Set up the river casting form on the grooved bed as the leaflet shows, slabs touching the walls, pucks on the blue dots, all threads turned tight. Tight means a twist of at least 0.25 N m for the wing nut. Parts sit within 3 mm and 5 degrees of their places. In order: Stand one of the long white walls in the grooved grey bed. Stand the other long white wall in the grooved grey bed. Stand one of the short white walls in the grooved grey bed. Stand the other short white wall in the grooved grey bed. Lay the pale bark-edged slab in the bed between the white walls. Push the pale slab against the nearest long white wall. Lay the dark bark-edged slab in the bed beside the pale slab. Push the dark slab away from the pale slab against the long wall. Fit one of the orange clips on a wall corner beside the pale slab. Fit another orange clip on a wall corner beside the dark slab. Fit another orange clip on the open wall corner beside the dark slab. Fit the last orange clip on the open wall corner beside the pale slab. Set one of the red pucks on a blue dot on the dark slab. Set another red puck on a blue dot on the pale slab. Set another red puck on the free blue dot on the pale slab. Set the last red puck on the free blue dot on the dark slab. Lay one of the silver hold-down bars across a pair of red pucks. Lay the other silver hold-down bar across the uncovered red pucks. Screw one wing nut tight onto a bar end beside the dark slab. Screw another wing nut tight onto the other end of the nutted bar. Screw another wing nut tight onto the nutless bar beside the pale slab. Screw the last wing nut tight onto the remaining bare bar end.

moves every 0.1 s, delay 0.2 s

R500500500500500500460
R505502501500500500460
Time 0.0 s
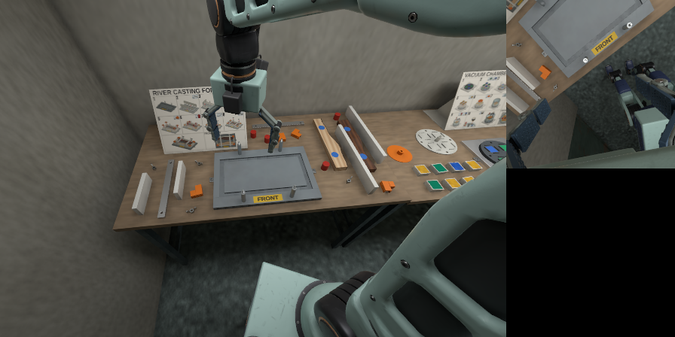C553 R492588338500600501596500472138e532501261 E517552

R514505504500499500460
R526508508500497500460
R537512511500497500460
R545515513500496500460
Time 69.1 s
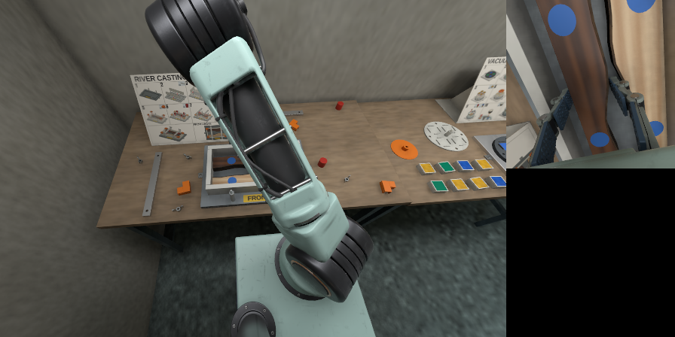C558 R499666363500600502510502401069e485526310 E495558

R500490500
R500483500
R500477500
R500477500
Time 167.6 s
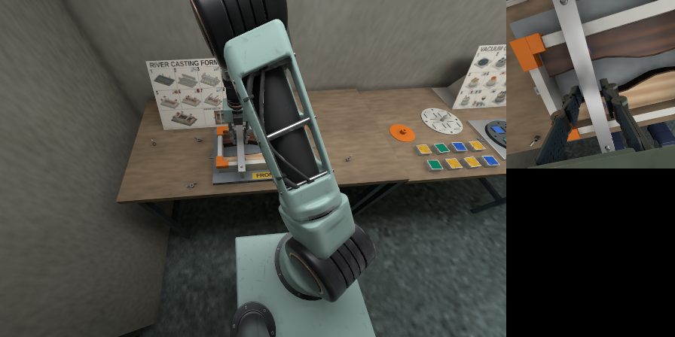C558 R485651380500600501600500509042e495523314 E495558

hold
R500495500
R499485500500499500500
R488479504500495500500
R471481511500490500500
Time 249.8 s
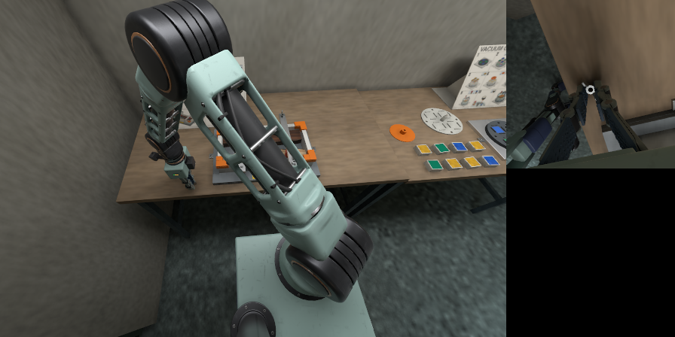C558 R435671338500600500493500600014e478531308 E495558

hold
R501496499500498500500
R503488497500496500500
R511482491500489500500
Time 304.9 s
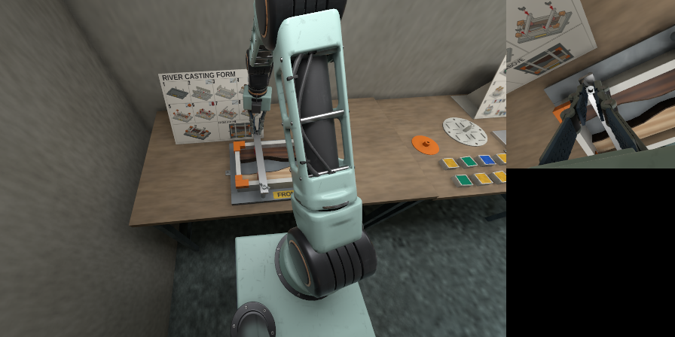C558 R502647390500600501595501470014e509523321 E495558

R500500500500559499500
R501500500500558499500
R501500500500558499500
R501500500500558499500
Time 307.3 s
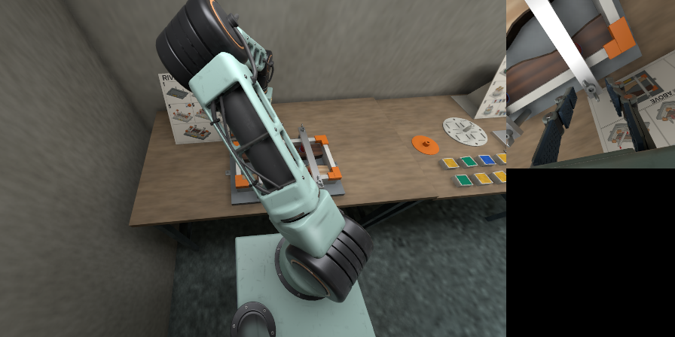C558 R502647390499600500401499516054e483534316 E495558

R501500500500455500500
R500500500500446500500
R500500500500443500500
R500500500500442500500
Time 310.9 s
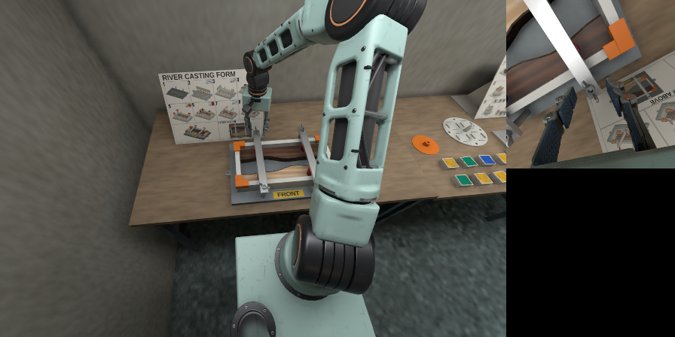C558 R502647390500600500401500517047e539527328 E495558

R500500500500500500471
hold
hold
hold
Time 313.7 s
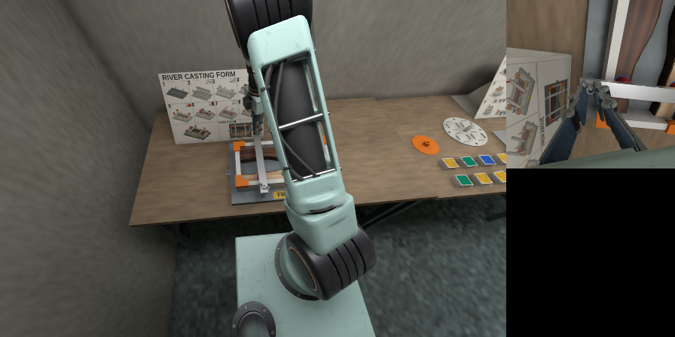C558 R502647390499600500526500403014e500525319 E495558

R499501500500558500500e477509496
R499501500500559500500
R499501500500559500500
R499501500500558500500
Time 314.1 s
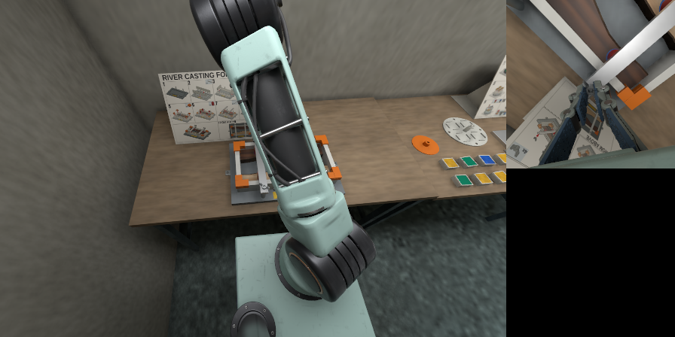C558 R502647390499600500442500418014e491529317 E495558

R500501500500556499500
R500501500500550500500
R500501500500538500500
R500501500500522500500
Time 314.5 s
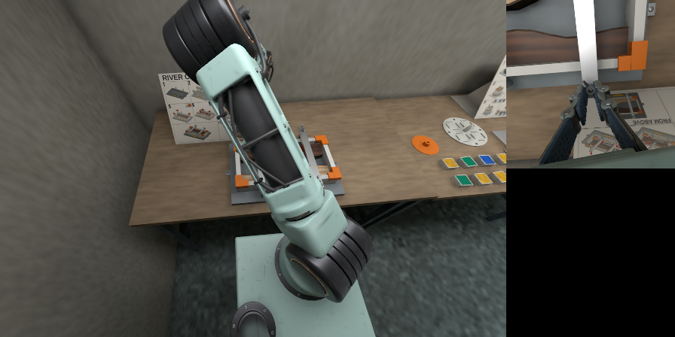C558 R502647390499600500402500481014e485532316 E495558

hold
hold
R500500500499500500540
hold
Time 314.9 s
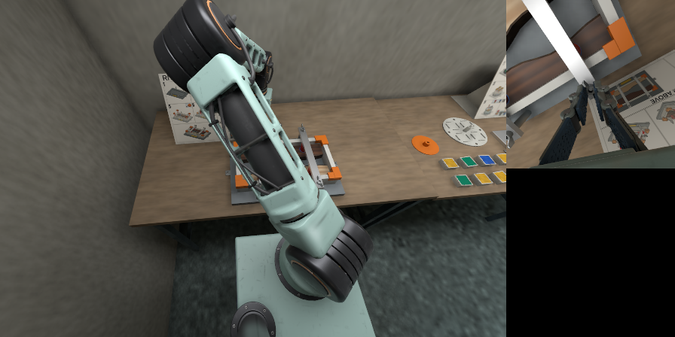C558 R502648390499600501401499517014e482534316 E495558

hold
hold
hold
hold
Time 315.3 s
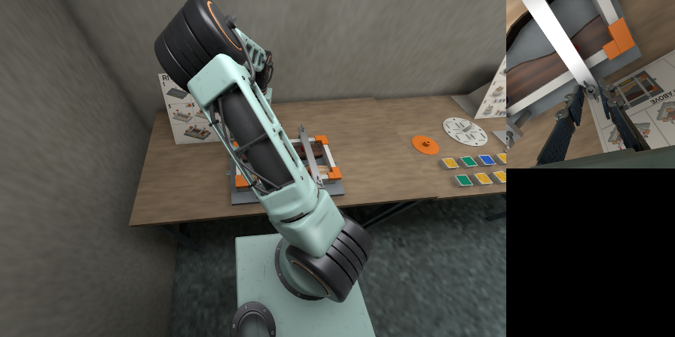C558 R502648389499600500402499517041e482534316 E495558

R500500500501497500500
R500500500501485500500
R500500500500471500500
R500500500500456500500
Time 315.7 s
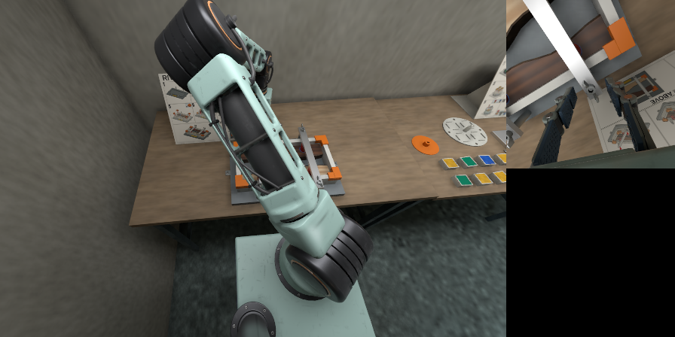C558 R502648389499600500401499513054e483533316 E495558

R500500501500446500500
R500500500500442500500
R500500500500442500500
R500500500500441500500
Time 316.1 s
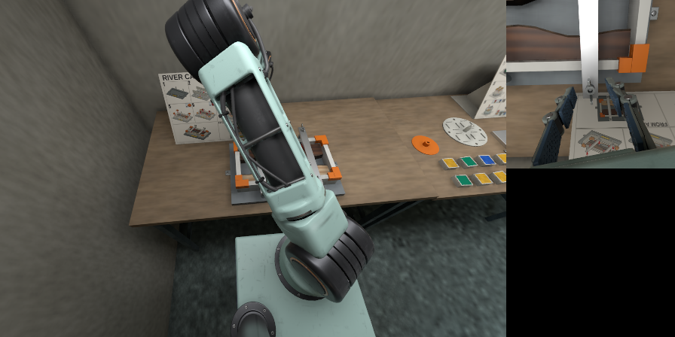C558 R502648390500600500415500447054e490529317 E495558

R500500500500441500500
R500500500500442500500
R500499500500441500500
R500500500500441500500
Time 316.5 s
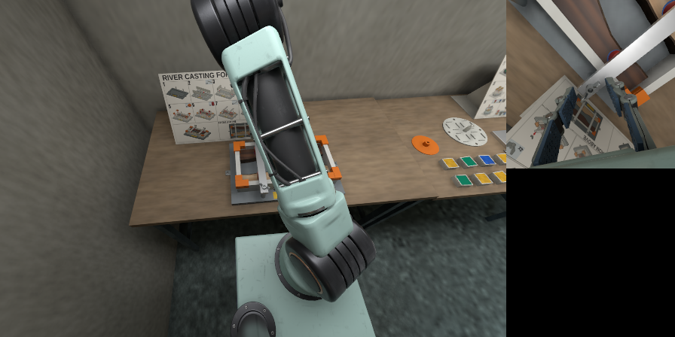C558 R502648390500600500488500401054e498526319 E495558

R500500500500442500500
R500500500499442500500
R500500500499441500500e516498504
R500500500500442501500
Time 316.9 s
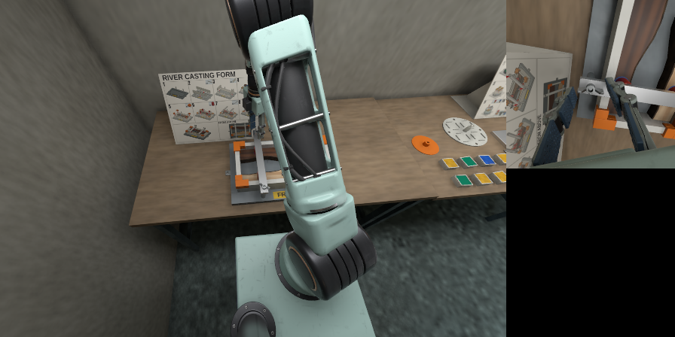C558 R502647390500600501569500428054e506523321 E495558

R500500500500442501500
R501500500500441500500
R500500500500442500500
R499500500500441500500
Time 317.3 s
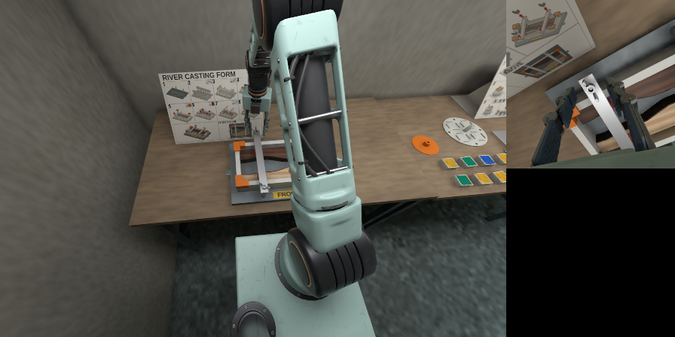C558 R502647390500600501600500508054e514522322 E495558

R500500500500442500500
R500500500499442500500
R500500500499441500500
R500500500500441500500
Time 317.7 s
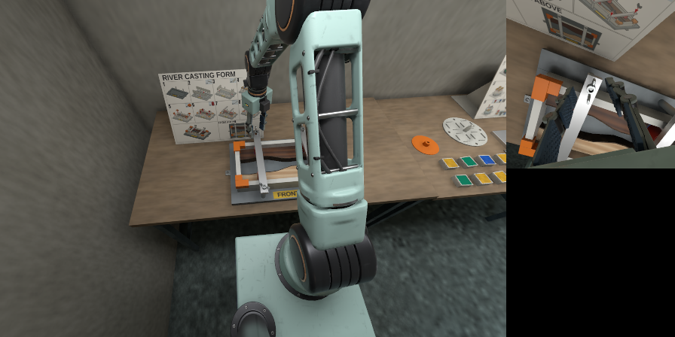C558 R502647390500600501557499582054e522523324 E495558

R500500499500442500500
R500500500500442500500
R500501500500441501500
R500501500500442501500e516504504
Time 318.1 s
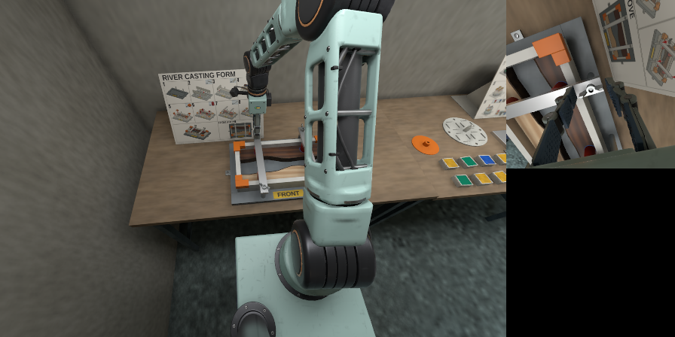C558 R502647390501600500472500596054e530524326 E495558

R500500500500444500500
R500499500500451500500
R500500500500462500500
R500500500500479500500
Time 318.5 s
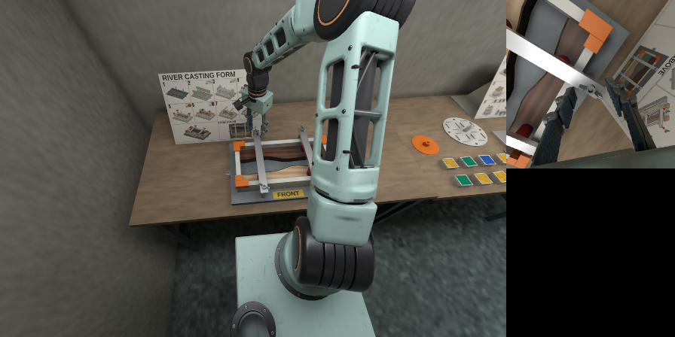C558 R502647390500600501410500543054e537526328 E495558

R500500500500493500500
hold
hold
R500500500500500500460
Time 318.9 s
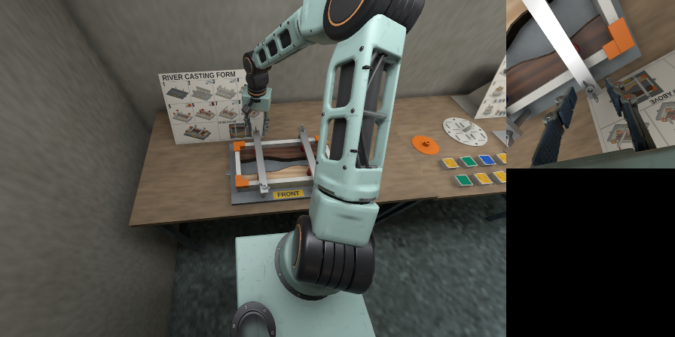C558 R502647390500600501401500517054e538526328 E495558

R500500500500500500460
R500500500500500500460
R500500500500500500460
R500500500500500500463
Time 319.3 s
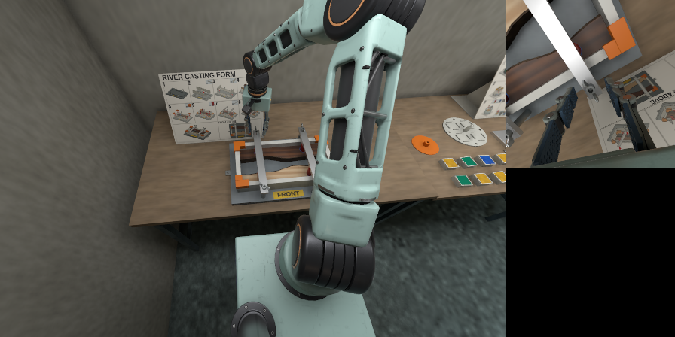C558 R502647390500600501401500517043e538526328 E495558

hold
hold
hold
R500500500500503500500
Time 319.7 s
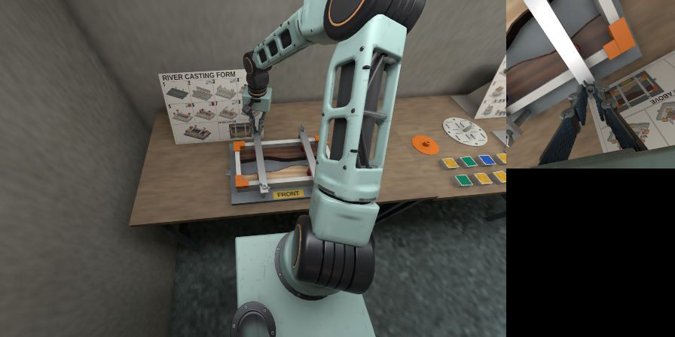C558 R502647390500600501401500517014e538526328 E495558

R500500500500515500500
R500500500500529500500
R500500500500542500500
R500500500500551500500
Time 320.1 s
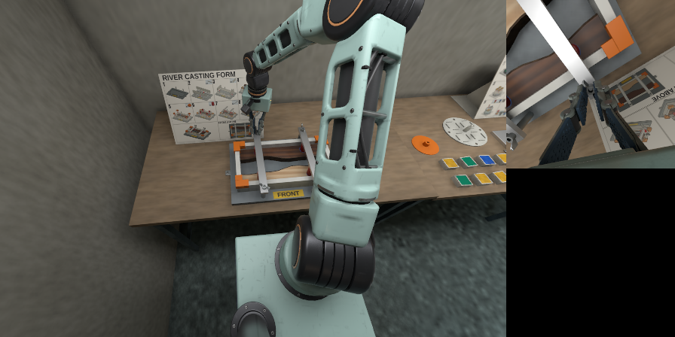C558 R502647390500600501405500532014e536526327 E495558

R500500500500556500500
R500500500500556500500
R500500500500556500500
R500500500500556500500
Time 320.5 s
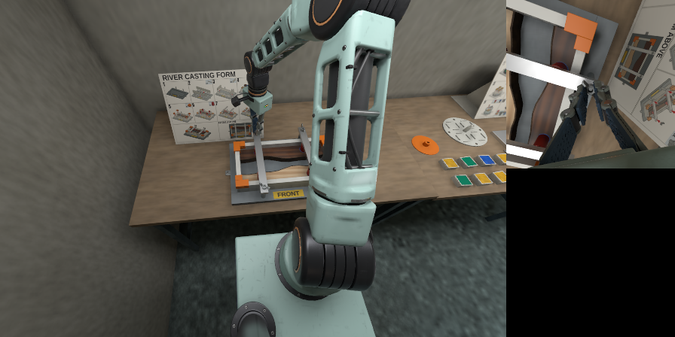C558 R502647390500600500455500589014e529524326 E495558

R500500500500557499500
R500500500500556499500
R500500500500556500500
R500500499500556500500
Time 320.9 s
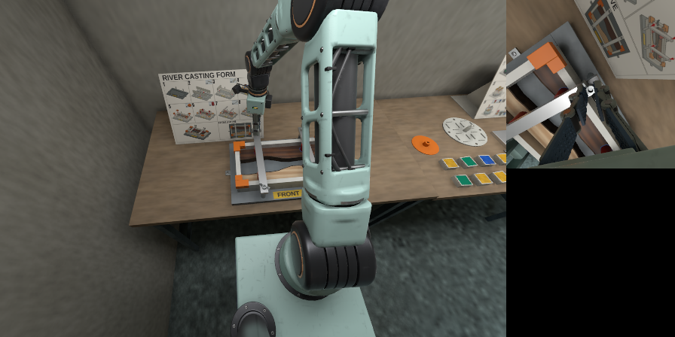C558 R502647390500600501537500593014e522523324 E495558

R500500499500557500500
R500500499499556500500
R500500499499556500500
R500500499499557500500
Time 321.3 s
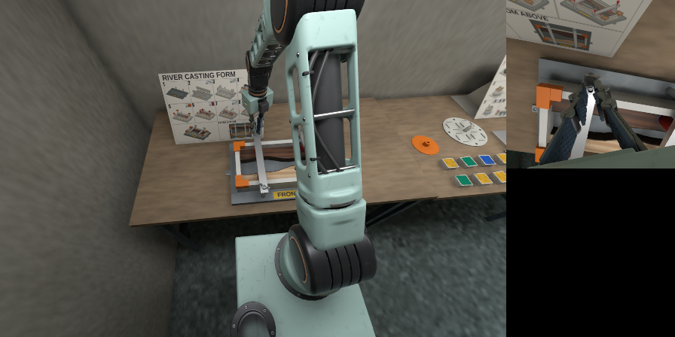C558 R502647390499600501594500534014e515522322 E495558

R500501499500557499500
R500501499500557499500
R500501499499557500500
R499501499499556500500
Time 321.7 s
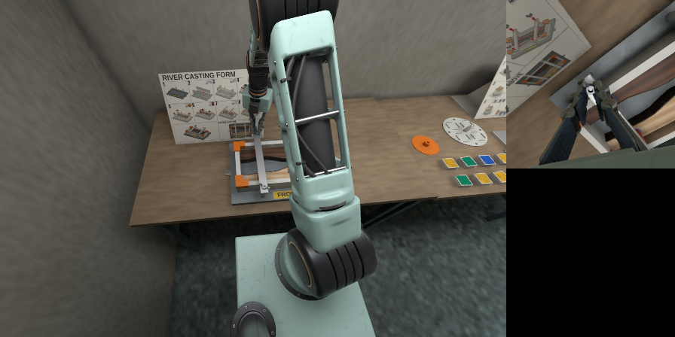C558 R502647390500600501587501452014e507523321 E495558

R499501499500557499500
R499501499500557499500
R499500500499557500500
R499500500499558500500
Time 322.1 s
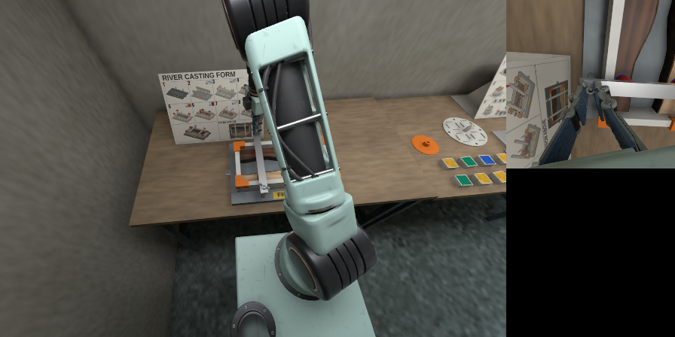C558 R502648390500600501522501402014e499525319 E495558

R499501500500558500500
R499501500500556499500
R499501500500556499500
R499501500500554499500e479511496
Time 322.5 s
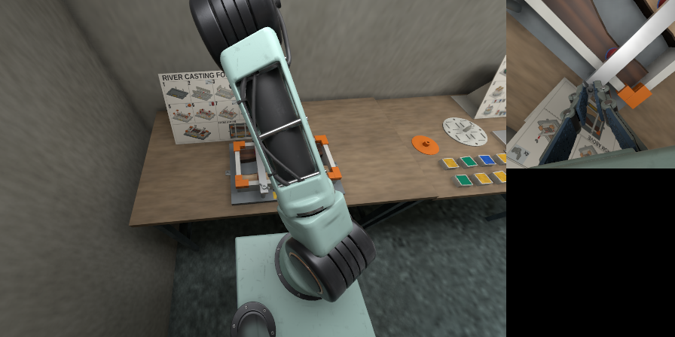C558 R502648390499600500449500414014e494528318 E495558

R500501500500548500500
R500501500500536500500
R500501500500521500500
hold
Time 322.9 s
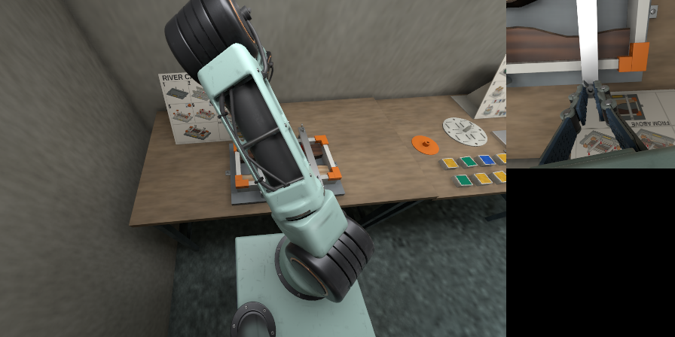C558 R502648390499600500403499475014e486532317 E495558

hold
R500501500500502500540
R500501500500502500540
R500500500500501500540
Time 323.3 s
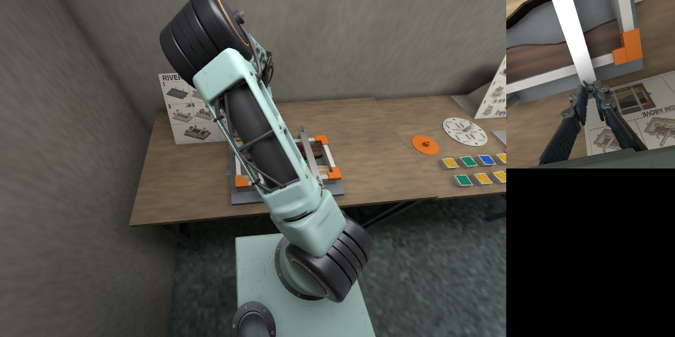C558 R502648390499600500400499492014e484533317 E495558

R500499500500500500534
hold
hold
R500499501
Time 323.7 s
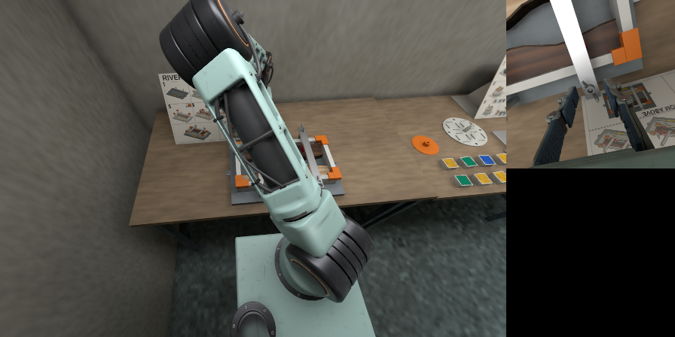C558 R502648390499600500400499493060e484533317 E495558

R501490500
R501480500500497500500
R500472500500484500500
R499470500500470500500
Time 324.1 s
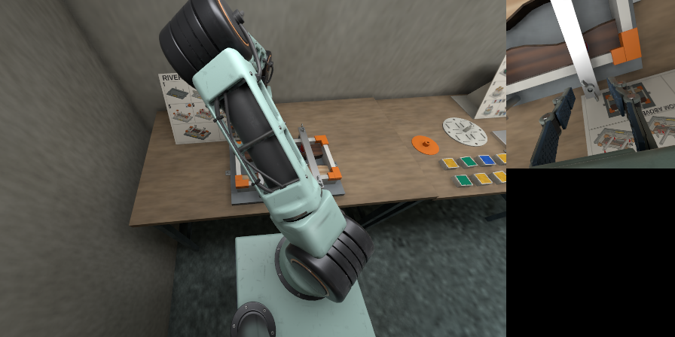C558 R502645390499600500400499493061e485530315 E495558

R500471500500460500500
R501473500500457500500
R500475500500457500500
R500478500500462500500
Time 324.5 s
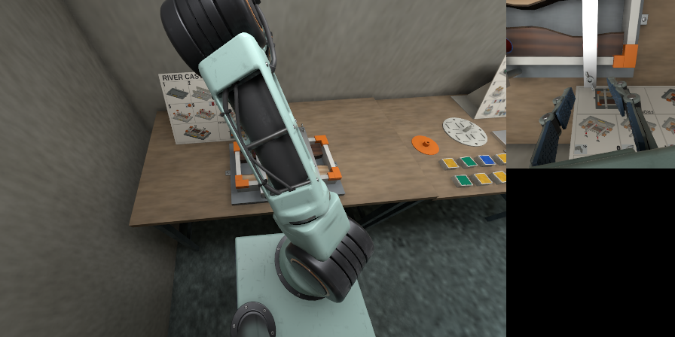C558 R502632390499600500415500448061e492523311 E495558

R500483500499470500500
R500489500499480500500
R499495500500490500500
R500498500500497500500
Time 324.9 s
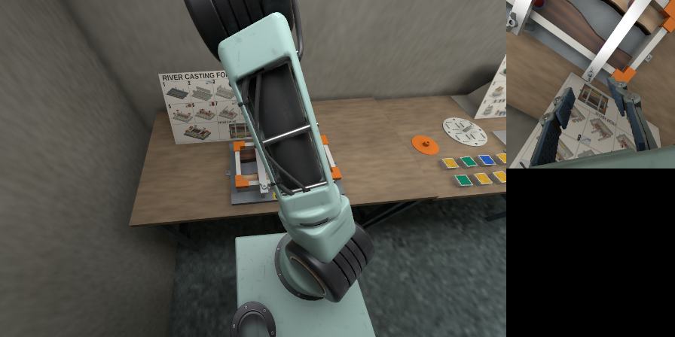C558 R502624390499600500451500413061e497519309 E495558

hold
hold
hold
hold
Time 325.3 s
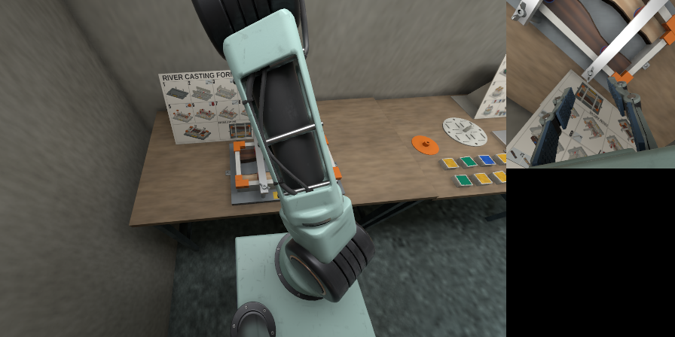C558 R502623390500600500456500410061e497518309 E495558

hold
hold
hold
hold
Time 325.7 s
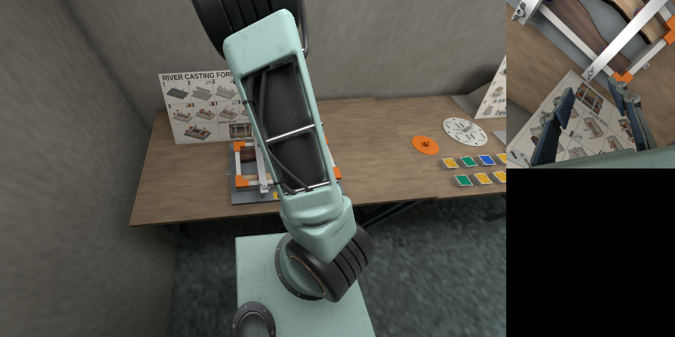C558 R502623390499600500456500410061e497518309 E495558

hold
hold
hold
hold
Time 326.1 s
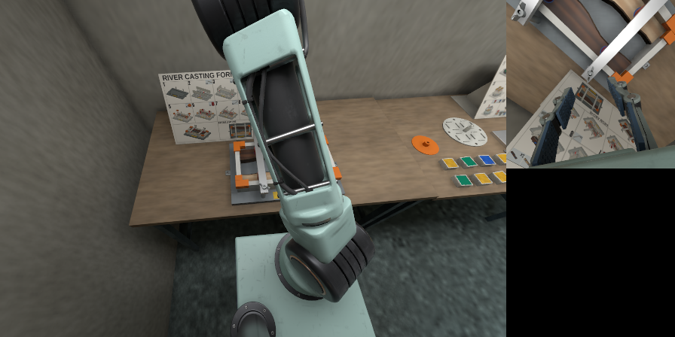C558 R502623390499600500456500410061e497518309 E495558

done
